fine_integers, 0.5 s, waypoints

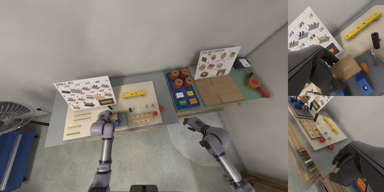R 310 -320 188, 0 0 -100, 82 57 0, 22, tips 15 29 124, 22 66 126, 5 65 125, -11 40 66, -27 38 60. L 381 280 124, 0 0 -100, -98 -17 0, 44, tips 15 -17 124, 23 -76 125, 5 -76 125, -12 -43 55, -28 -40 51. Base. Head 0 66. Camera 220 0 928, 41 0 -91, 0 -100 0
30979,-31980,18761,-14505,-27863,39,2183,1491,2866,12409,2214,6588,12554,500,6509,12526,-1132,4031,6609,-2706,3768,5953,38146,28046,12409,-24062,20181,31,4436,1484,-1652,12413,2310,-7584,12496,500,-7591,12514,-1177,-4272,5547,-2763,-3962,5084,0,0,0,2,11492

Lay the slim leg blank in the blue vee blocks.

30992,-31950,18756,-14505,-27862,25,2141,1499,2941,12412,2260,6671,12533,500,6505,12515,-1142,4027,6582,-2728,3748,5894,37951,27700,12018,-24066,20228,21,2962,1700,-3873,11991,2217,-6461,12307,500,-6463,12225,-1161,-4235,5571,-2742,-3969,5077,0,-2,0,5,11493
